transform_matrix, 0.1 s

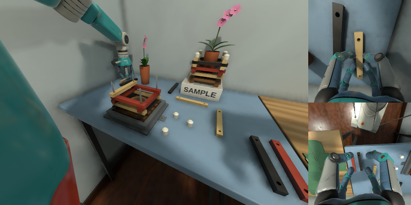R 301 -58 164, 1 0 -100, 50 86 1, 44, tips 0 -28 123, 28 0 123, 0 29 123, -28 0 123. L 479 657 15, 1 -1 -100, -90 43 -1, 24, tips 0 18 124, 20 0 123, 0 -20 123, -20 0 123. Base. Head 45 33. Camera 140 63 245, 59 59 -54, 71 -71 0
right matrix: -0.863 0.505 0.009 0.301 0.505 0.863 0.005 -0.058 -0.005 0.009 -1.000 0.164; gripper: 0.044; thumb: 0.000 -0.028 0.123; index: 0.028 0.000 0.123; middle: 0.000 0.029 0.123; ring: -0.028 0.000 0.123
left matrix: -0.435 -0.901 0.010 0.479 -0.901 0.435 -0.007 0.657 0.002 -0.011 -1.000 0.015; gripper: 0.024; thumb: 0.000 0.018 0.124; index: 0.020 0.000 0.123; middle: 0.000 -0.020 0.123; ring: -0.020 0.000 0.123
base: 0.000 0.000 0.000
head: 0.786 0.575

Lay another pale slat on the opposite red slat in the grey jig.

right index: 0.029 0.000 0.123; ring: -0.029 0.000 0.123
left matrix: -0.435 -0.901 0.009 0.479 -0.901 0.435 -0.007 0.657 0.002 -0.011 -1.000 0.015; gripper: 0.008; thumb: 0.000 0.012 0.120; index: 0.012 0.000 0.119; middle: 0.000 -0.011 0.120; ring: -0.012 0.000 0.119
